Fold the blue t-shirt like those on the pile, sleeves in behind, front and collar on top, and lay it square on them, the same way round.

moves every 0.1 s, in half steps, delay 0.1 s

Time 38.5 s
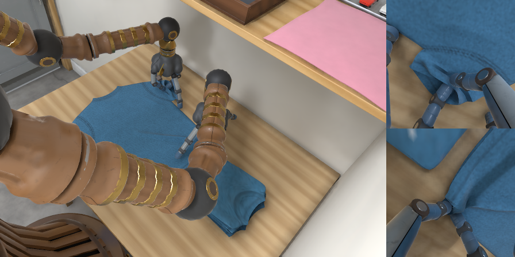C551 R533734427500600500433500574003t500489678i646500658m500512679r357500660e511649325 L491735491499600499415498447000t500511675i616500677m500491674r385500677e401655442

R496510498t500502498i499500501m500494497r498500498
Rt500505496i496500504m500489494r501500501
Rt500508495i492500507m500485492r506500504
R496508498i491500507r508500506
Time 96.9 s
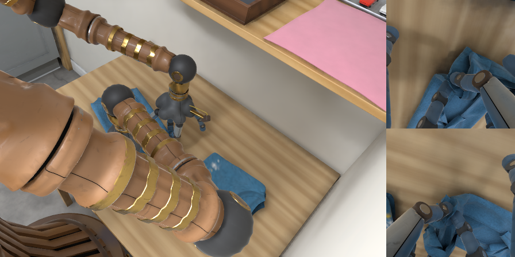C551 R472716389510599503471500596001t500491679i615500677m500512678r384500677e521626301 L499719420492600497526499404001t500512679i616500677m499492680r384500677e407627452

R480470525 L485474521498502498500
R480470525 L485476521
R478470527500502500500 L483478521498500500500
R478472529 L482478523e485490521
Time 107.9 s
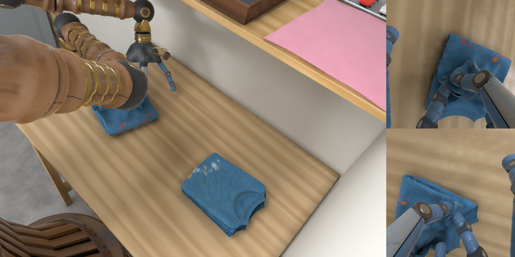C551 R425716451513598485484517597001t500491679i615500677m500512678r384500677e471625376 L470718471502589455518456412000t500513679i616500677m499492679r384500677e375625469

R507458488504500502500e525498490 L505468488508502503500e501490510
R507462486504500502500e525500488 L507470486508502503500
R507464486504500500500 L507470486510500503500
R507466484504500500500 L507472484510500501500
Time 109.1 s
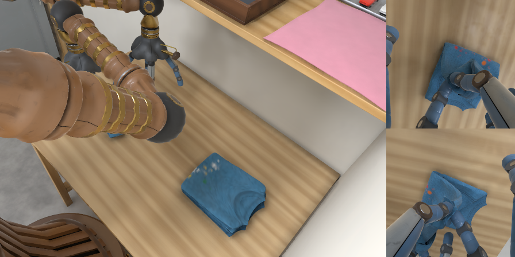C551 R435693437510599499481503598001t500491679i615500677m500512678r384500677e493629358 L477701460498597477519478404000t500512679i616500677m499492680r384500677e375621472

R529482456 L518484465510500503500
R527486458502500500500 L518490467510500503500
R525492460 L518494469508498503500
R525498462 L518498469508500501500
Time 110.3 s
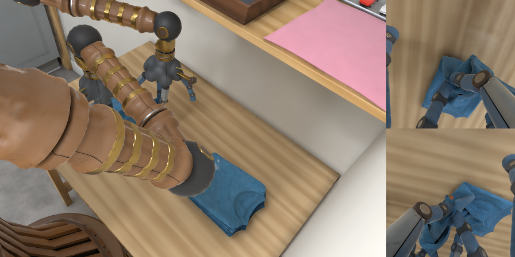C551 R452694413510600502480500598001t500491679i615500677m500512678r384500677e508633330 L489703441494600494521495402000t500512679i616500677m499492680r384500677e391621467

R516520473 L512518477
R507510486
hold
R498498500 L498498500
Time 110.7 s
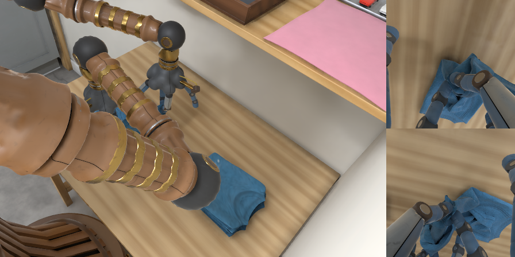C551 R455698408510600502479500598001t500491679i615500677m500512678r384500677e510633324 L491706438494600495521496402000t500512679i616500677m499492680r384500677e395623464

hold
hold
hold
R500500500
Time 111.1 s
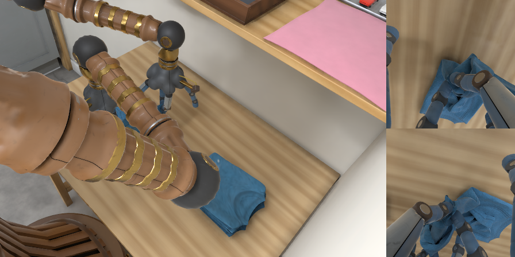C551 R454697408510600501479501598001t500491679i615500677m500512678r384500677e510633324 L491706438494600495521496402000t500512679i616500677m499492680r384500677e395623464

hold
hold
hold
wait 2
R507500486 L503502492502500500500
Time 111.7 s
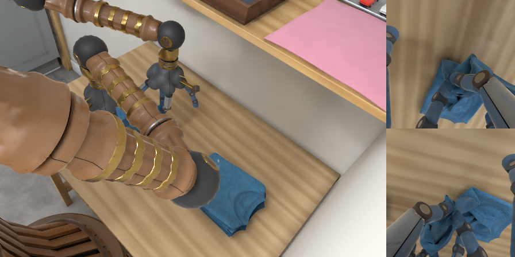C551 R455698409510600501479501598001t500491679i615500677m500512678r384500677e510633324 L491706438494600495521496402000t500512679i616500677m499492680r384500677e395623464

R514502475 L507506484504498500500
R516502471 L510508479e525496492
R516504471500498498500 L510506479502500500500
R516506473 L509506481504500500500
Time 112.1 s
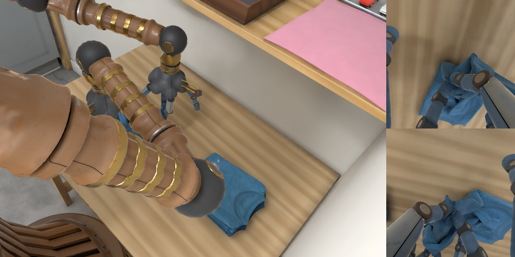C551 R458698404510599502479500598001t500491679i615500677m500512678r384500677e512632320 L493707435494600497522498402000t500512679i616500677m499492680r384500677e397623463

R514508475 L509508483
R514508477 L509510483502498500500
R512508477500498500500 L507510484
R512510477 L507508482
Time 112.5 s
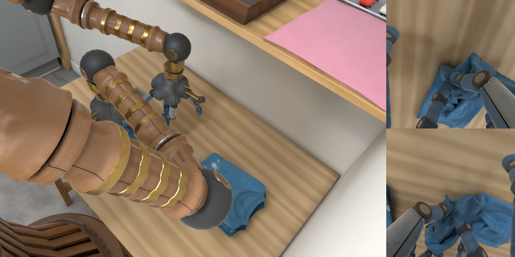C551 R461700399510599502478500598001t500491679i615500677m500512678r384500677e514631314 L496710431493600499523500403000t500512679i616500677m499492680r384500677e401623461

R511512479 L507508482
R511514479498498500500 L507510484
R511514481 L507512484500498498500
R509518481500498502500 L507512484
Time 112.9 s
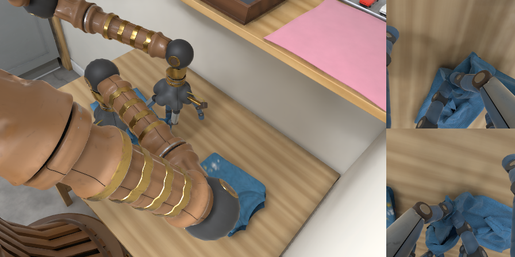C551 R464703394510599502476501597001t500491679i615500677m500512678r384500677e517630309 L498712428493600499523500403000t500512679i616500677m499492680r384500677e403624458

R511518481500498500500 L507512486500498500500
R509520481500496500500 L507510486
R507520482 L505510486
R503512488 L503506492
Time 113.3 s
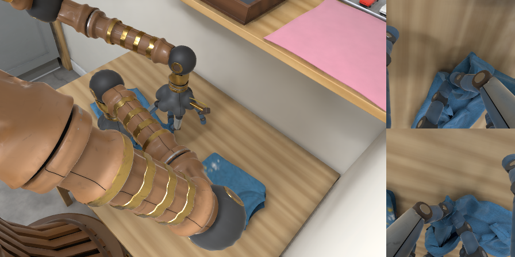C551 R467708390510599502474500597001t500491679i615500677m500512678r384500677e519628304 L500715424493600498524500403000t500512679i616500677m500492680r384500677e406625455

hold
R498498500
hold
hold
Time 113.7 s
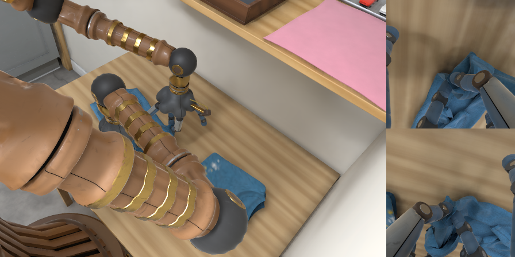C551 R467709389510600502474500597001t500491679i615500677m500512678r384500677e519628302 L500716424493600498524500403000t500512679i616500677m500492680r384500677e407625454

hold
hold
R496498500
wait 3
R491492509 L493492508e501492510
R485484521 L489486513
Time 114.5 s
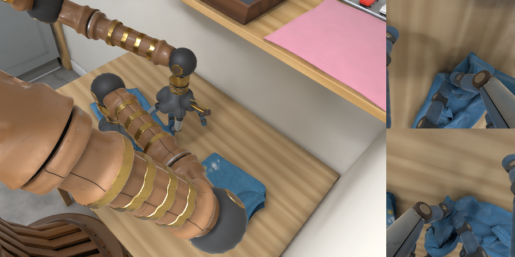C551 R467709389510600502474500597001t500491679i615500677m500512678r384500677e519628303 L500716424493600498524500403000t500512679i616500677m500492680r384500677e407625454

R480480525500502500500 L487486517498500500500
R478482525 L485486519
R480484527500502498500 L485486519498502500500
R480484527 L487486519
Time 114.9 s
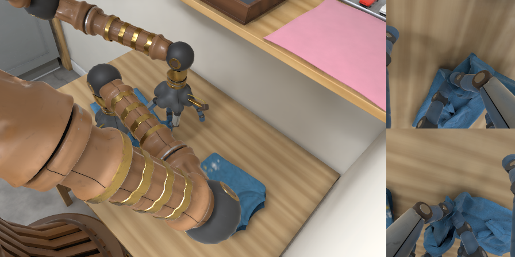C551 R464705394509600502475500597001t500491679i615500677m500512678r384500677e517630308 L498713427494600498524499403000t500512679i616500677m500492680r384500677e404624458

R480484527500502500500 L487486519498500500500
R480486527 L485488519498500500500
R480488527502502500500 L485488519498500500500
R478488529 L485488521498502500500e487492515
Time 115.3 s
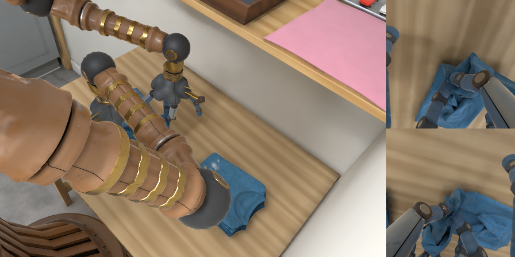C551 R460702400510600502476501597001t500491679i615500677m500512678r384500677e513632315 L495710432494600496523498403000t500512679i616500677m500492680r384500677e399624460

R476488530500502498500 L484488523496502500500e487490517
R476490530e485502541 L484490523496500500500
R476490532e487500539 L484490525494500498500
R476490532e483502537 L482488527494500498500
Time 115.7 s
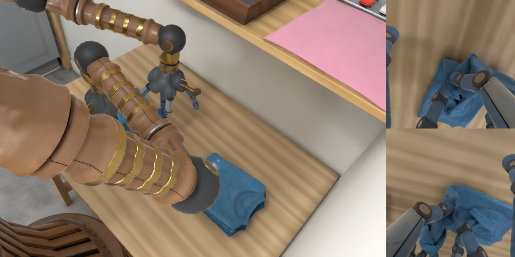C551 R455700407510599501478501598001t500491679i615500677m500512678r384500677e509633323 L492708437494600494523495403000t500512679i616500677m499492680r384500677e395623464

R474490532502502500500e481504537 L482488527494502500500
R474490534 L482490527492502499500
R476494534 L482494527492500499500
R476496532 L482496525492500499500
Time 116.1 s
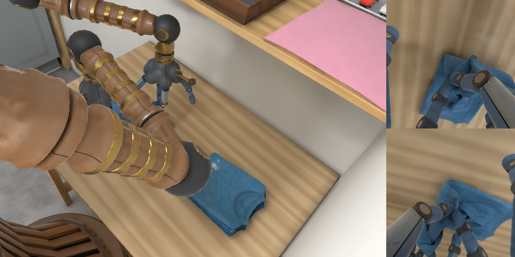C551 R450698415510599502479501598001t500491679i615500677m500512678r384500677e505634332 L488706443496599488521490403000t500512679i616500677m499492680r384500677e389623467

R476500532500500500500 L482498525492500497500
R476502532500502500500 L482500525492500497500
R476504530 L482504525492502499500
R476506530500500500500 L482506525492502499500e489494509
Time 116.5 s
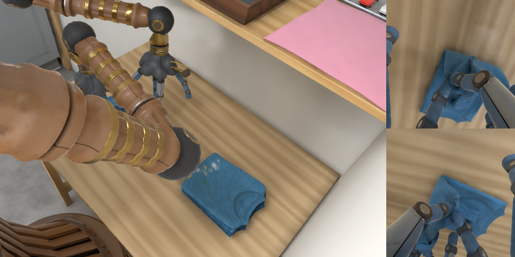C551 R444698423510599501480501598001t500491679i615500677m500512678r384500677e500634340 L485706449497598482521483404000t500512679i616500677m499492679r384500677e383624468

R476510532498500500500 L484506525492500499500
R476512532 L484508523490500497500
R476512530500502500500 L484508523490500497500
R478512529500502500500e481488537 L485510521492500497500
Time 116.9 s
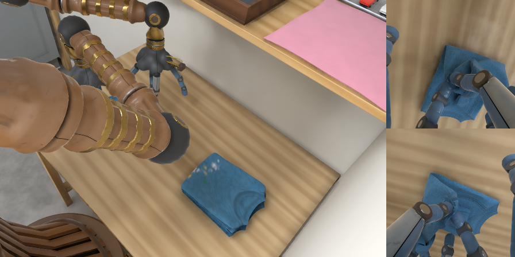C551 R439700431511599499480503598001t500491679i615500677m500512678r384500677e495633349 L481708455498597475520476405000t500512679i616500677m499492679r384500677e379624469

R480514527500502500500 L487510519494500498500
R480516527500502500500 L487512517492502499500
R478520529500500500500 L487514517492502499500
R478522529500500500500 L487514517494500500500
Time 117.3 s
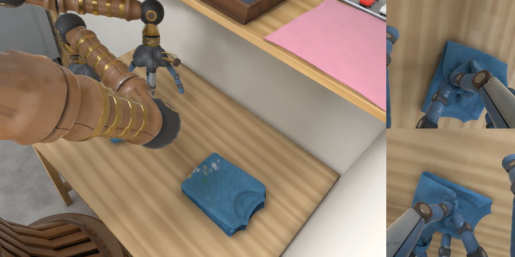C551 R434704438511599497482505598001t500491679i615500677m500512678r384500677e489632357 L478710460499595469519469407000t500512679i616500677m499492679r384500677e377624469

R480524527500502500500 L489516517494500498500
R480526523500502500500 L489518515494502498500
R480528523500500500500 L489518513492500499500
R483528521500500500500 L489518513492500499500
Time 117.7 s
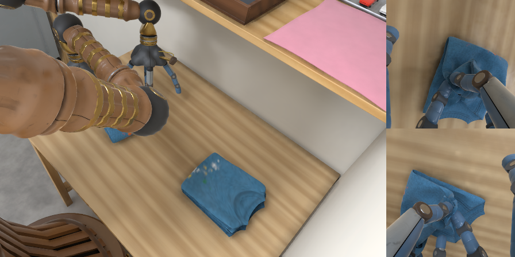C551 R430710445512599495483507598001t500491679i615500677m500512678r384500677e483630364 L475715464500593464518464408000t500512679i616500677m499493679r384500677e376625468

R487528519498500500500 L491520511494500498500
R487530519 L491520509494500498500e510498501
R487530517500500500500 L491522509494500500500e514496501
R487532513500500500500 L491522509494500500500e518498497
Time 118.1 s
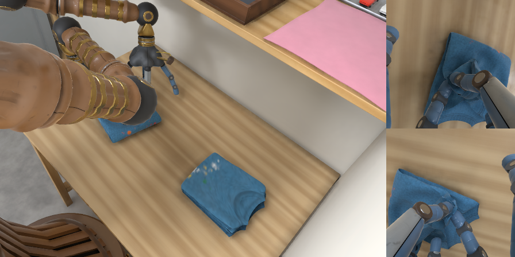C551 R426717450512599493483509598001t500491679i615500677m500512678r384500677e476629370 L473719467501591458517458411000t500512679i616500677m499493679r384500677e376626468

R489534511498500500500 L493524508494500498500e518500495
R491532509 L493522508494498498500
R494518506 L496512504
hold
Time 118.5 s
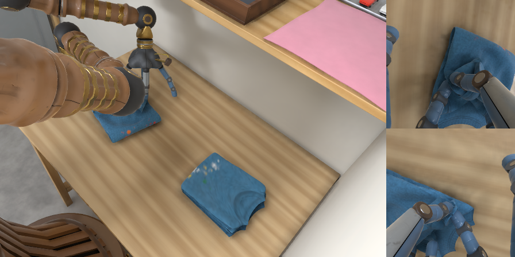C551 R424725453512599491483511598001t500491679i615500677m500512678r384500677e469627374 L472725469502588453517454413000t500512679i616500677m499493679r384500677e379626467

hold
hold
hold
hold
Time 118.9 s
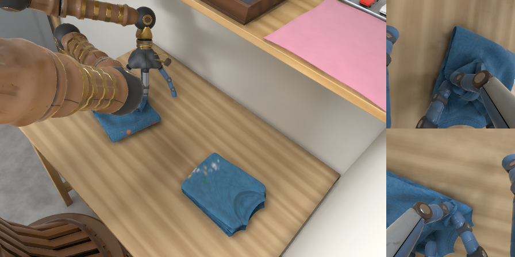C551 R424726454512599492483510598001t500491679i615500677m500512678r384500677e469627374 L472725469502588453518453413000t500512679i616500677m499493679r384500677e379626467

hold
R500498496
hold
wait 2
Rt500508495i503500499m500489494r497500499 L498498498498502500500t500492495i503500498m501512492r497500499
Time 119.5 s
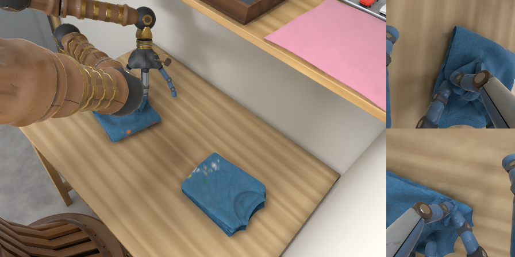C551 R424726453512599492483510598001t500491679i615500677m500512678r384500677e469628374 L472725469502588453518454413000t500512679i616500677m499493679r384500677e379626467

Rt500498497i515500492m500499497r487500493 Lt500500497i514500492m501501496r487500493
R500498496502502500500t500487500i521500488m500509500r479500488 L500498498500502500500t500509499i525500485m501487499r479500488
R498498496504502500500t500485500i520500487m500513501r474500483 L500498498t500512500m500483500r478500486
R498498496504502502500t500487501i516500488m500513502 L500496498t500511502i515500489m500483502r482500487
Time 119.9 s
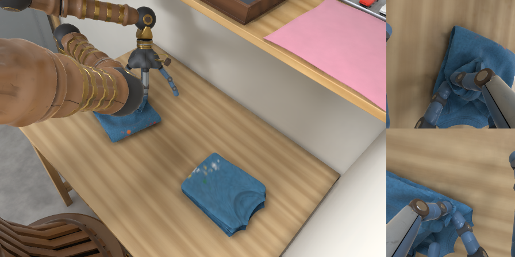C551 R424726453512599492484510598006t500487678i628500671m500513677r372500671e469628374 L472725469501588452516453413005t500515677i629500670m500490677r372500671e380626467

R500496496504502502500t500495500i511500491m500507501 Lt500505501i508500493m500491501
R500494496506502500500 L500496500502502500500m500497501
R498494496506502500500 L500496500
R498494496506502500500 L500494500502500500500
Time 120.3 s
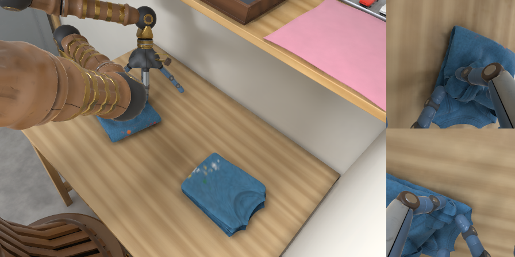C551 R423725453511599495485506599030t500475679i645500658m500525678r355500659e471629371 L472725470501588453516453413030t500525679i645500659m500475679r355500658e380626467

R496494494506502500500 L500492500504500500500
R499490492506502500500e515502493 L500488500506498500500
R501486492506502500500t500497500m500503500 L500484500506498502500t500503500m500497500
R501480492506502500500t500493500m500507500 L502480500508496503500t500507500m500493500
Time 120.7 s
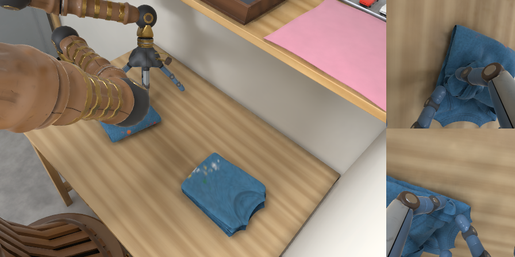C551 R423724453511599500486502599030t500475679i646500658m500525679r355500659e473631369 L472724471501589455516456412030t500525679i646500658m500475679r355500658e379625468

R501478490504502500500 L502476500510494503500t500506500
R501476488504502500500 L502476500510494503500m500496500
R501476488504502500500 L502476500510494503500
R503480488504502500500 L502480498512492505500
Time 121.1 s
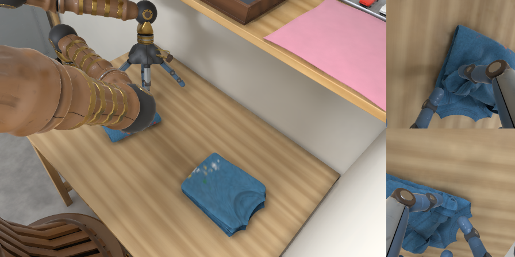C551 R423719451510599504488498599043t500468679i646500658m500531678r355500659e477632366 L472719471501592461520462410043t500532679i646500658m500469679r355500658e376625469

R505486486504502500500 L500484498512490505500
R507492484504502500500 L502488494510490505500
R509494481 L505492490510490505500e504494504
R512494477502502500500 L507494486510488505500
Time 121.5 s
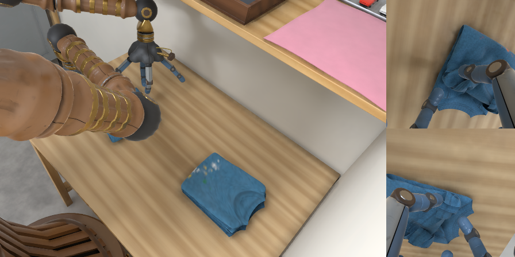C551 R424716449510599507490494599044t500468679i646500658m500532679r355500659e480634361 L473716472500595469528470409043t500532679i646500658m500468679r355500658e374625469

R518494475504502500500 L509494485510486505500
R520496469504502500500e524508468 L512496477510484505500
R522496465 L514494475512484505500
R524496466502502500500 L516494473512484505500
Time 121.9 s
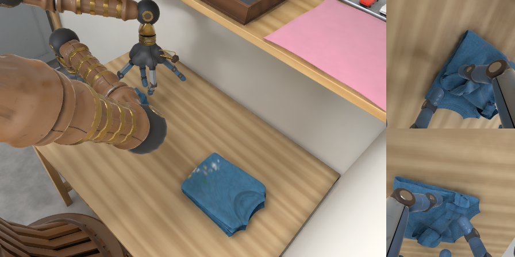C551 R428715444509599509491492599044t500468679i646500658m500532679r355500659e484636354 L475715469500597476539478411043t500532679i646500658m500468679r355500658e374625469

R524496466502502500500 L518496473510484507500
R524496466502500500500 L518498473510486507500
R524498468502500500500 L518496473510490507500
R524500470502502500500 L514496475510492507500e530494498
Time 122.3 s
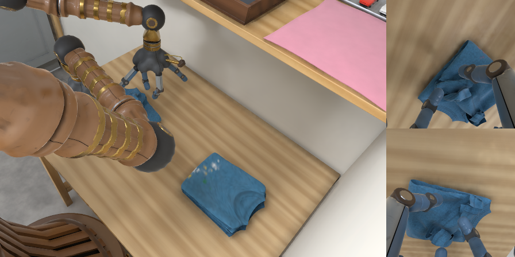C551 R433714437509599511492489599044t500468679i646500658m500532679r355500659e488639345 L479715464497599484551487415043t500532679i646500658m500468679r355500658e378626467

R524500474 L514498475510494505500e528492498
R520500475502500498500 L514500477510496505500
R518502477 L512500477510498507500
R520506477502500500500 L510504477510500507500
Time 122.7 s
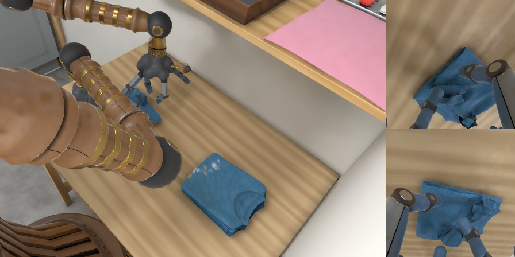C551 R438715431509599513492487599044t500468679i646500658m500532679r355500659e492641337 L482715459493599491555496417043t500532679i646500658m500468679r355500658e384625466

R521508479e519498479 L508508476510500505500
R519510481 L508512474510500505500
R519514483502500500500 L508514476510500507500
R521516485 L506516474510500507500
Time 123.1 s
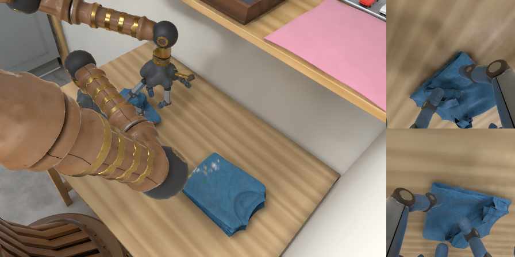C551 R443717427509599514492486599044t500468679i646500658m500532679r355500659e495641331 L484717455489599498556504417043t500532679i646500658m500468679r355500658e389626464

R521518485 L504516474510500505500
R521520485 L504518474510500505500
R519518487502500500500 L504518476508502507500
R511510493 L501510484504502504500e524494494
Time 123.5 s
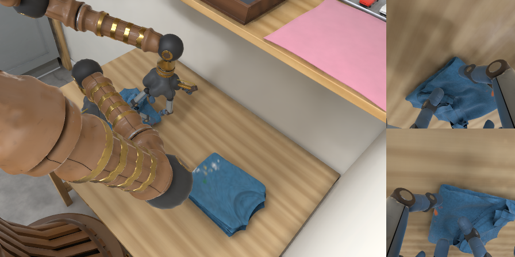C551 R448721424509598515492485599044t500468679i646500658m500532679r355500659e498641327 L485721450484599505556513418043t500532679i646500658m500468679r355500658e395626460

L500502494502500500500
hold
hold
hold
